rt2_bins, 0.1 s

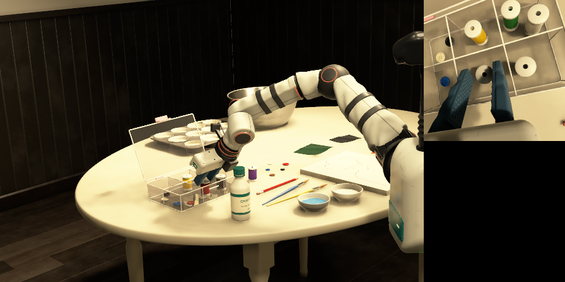R 523 -470 56, 45 -46 -76, -71 -70 0, 36. Camera 435 1200 638, 4 -96 -28, -100 -3 -5

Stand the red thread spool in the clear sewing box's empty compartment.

0 128 128 140 128 128 128 54
